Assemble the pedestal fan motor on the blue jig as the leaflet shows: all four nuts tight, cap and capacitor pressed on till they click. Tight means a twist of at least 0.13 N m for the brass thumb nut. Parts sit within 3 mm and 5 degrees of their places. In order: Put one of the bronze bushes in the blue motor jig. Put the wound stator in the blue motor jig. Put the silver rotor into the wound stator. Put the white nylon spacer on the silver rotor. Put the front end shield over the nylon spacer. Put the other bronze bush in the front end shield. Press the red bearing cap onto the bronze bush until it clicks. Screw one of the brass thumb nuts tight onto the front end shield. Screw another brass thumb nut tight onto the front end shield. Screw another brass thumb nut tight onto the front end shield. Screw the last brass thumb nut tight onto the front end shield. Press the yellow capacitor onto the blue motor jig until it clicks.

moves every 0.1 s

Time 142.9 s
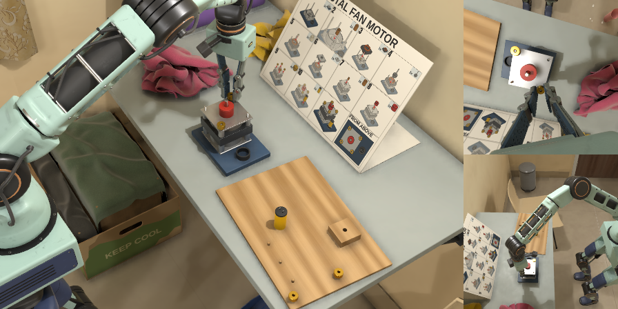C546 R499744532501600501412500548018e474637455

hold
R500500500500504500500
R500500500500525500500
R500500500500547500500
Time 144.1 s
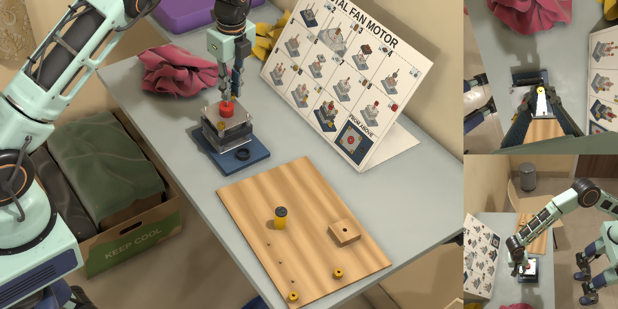C546 R499744532501600501582499557018e462631465

R500500500500558500500
R500500499500559500500
R500500499500559500500
R500500499500559500500
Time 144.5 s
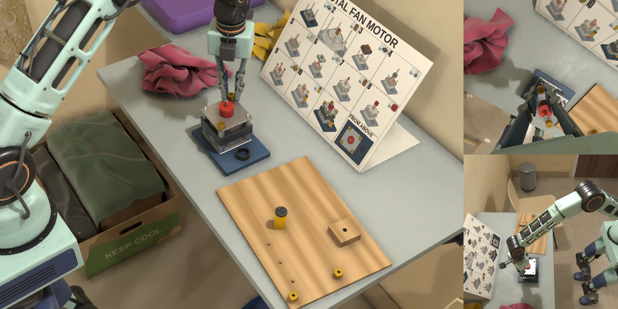C546 R499744532501600501596499472018e456629469

R500500499500558500500
R500500499500559501500
R500500499500559501500
R499500500500559500500
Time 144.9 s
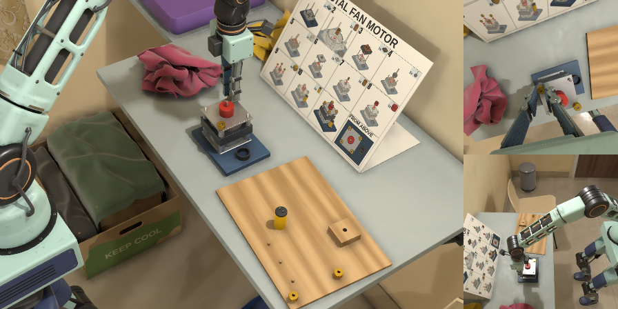C546 R500744532500600501538500407018e451629474

R499500500500559500500
R499500500500558500500
R499500500500558500500
R499500500500559500500
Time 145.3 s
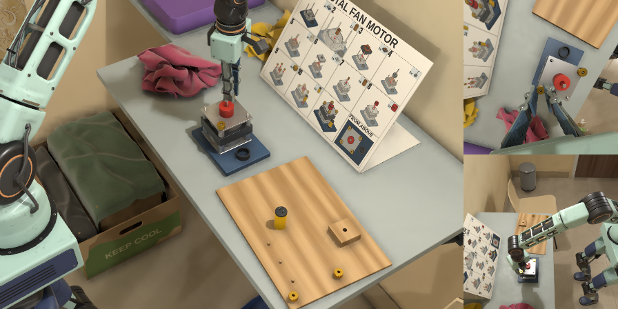C546 R500744532501600500451501413018e445630479

R499500500500559500500
R499500500500558500500
R500500500500558500500
R500500500500559500500
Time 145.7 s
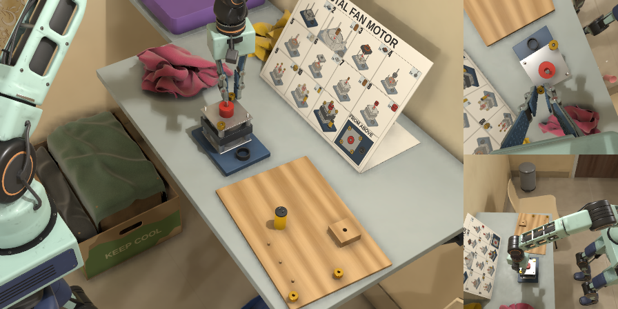C546 R500745532501600500402501482018e439632484

R500500500500559500500
R500500500500559501500e486510513
R500500500500559501500
R500500500500555500500
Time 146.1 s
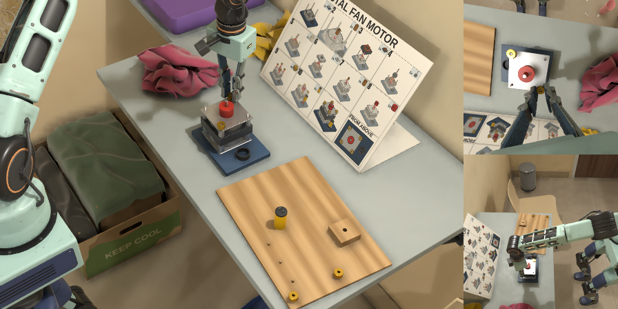C546 R500745531500600500424500565018e434636489

R500500500500533500500
R500500500500512500500
hold
hold
